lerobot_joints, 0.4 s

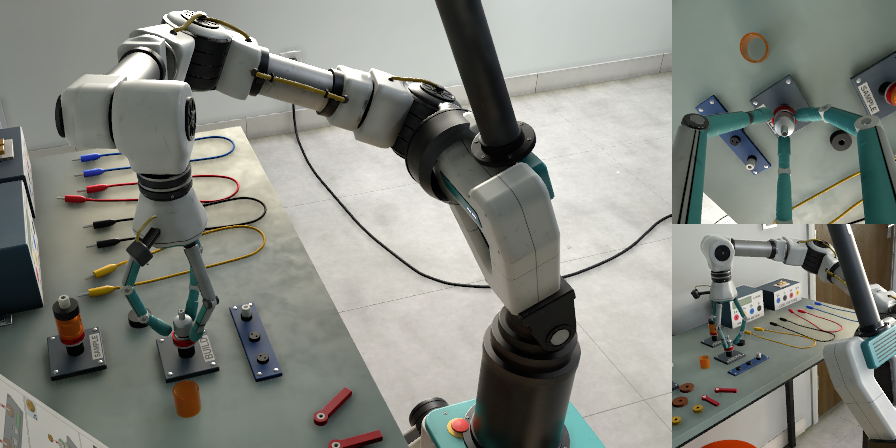R joints 135 14 -88 81 -70 100 -49, 586 71 57, 1 0 -100, 46 -89 0, 29, tips 0 -21 200, 18 11 199, -18 11 200. Torso joints 95. Camera 668 879 766, -27 -77 -57, -94 33 0
{"j1.pos": 135.2, "j2.pos": 14.3, "j3.pos": -88.3, "j4.pos": 80.5, "j5.pos": -69.8, "j6.pos": 100.2, "j7.pos": -48.7, "grip.pos": 17, "thumb_x.pos": 0.0, "thumb_y.pos": -21.4, "thumb_z.pos": 199.9, "index_x.pos": 17.8, "index_y.pos": 10.9, "index_z.pos": 199.2, "middle_x.pos": -17.9, "middle_y.pos": 10.6, "middle_z.pos": 199.7, "t1.pos": 95.5}

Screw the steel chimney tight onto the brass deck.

{"j1.pos": 132.8, "j2.pos": 14.0, "j3.pos": -84.8, "j4.pos": 80.2, "j5.pos": -72.2, "j6.pos": 102.7, "j7.pos": -107.4, "grip.pos": 17, "thumb_x.pos": 0.0, "thumb_y.pos": -21.4, "thumb_z.pos": 199.9, "index_x.pos": 17.8, "index_y.pos": 10.9, "index_z.pos": 199.2, "middle_x.pos": -17.8, "middle_y.pos": 10.6, "middle_z.pos": 199.7, "t1.pos": 95.2}
